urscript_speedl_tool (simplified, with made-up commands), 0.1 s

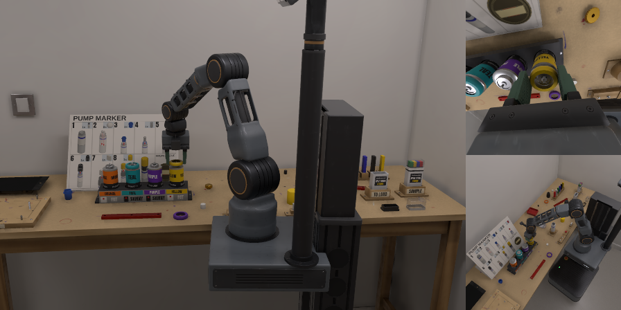R -199 503 1609, -2 99 14, 99 0 12, 48. Base. Camera 647, 0 29 96, 100 -1 0

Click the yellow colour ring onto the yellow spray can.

speedl(in_tool([-0.005, -0.001, 0.040, 0.00, 0.00, 0.00]), a=5)
rq_move(152)
set_base([0.000, 0.000, 0.00])
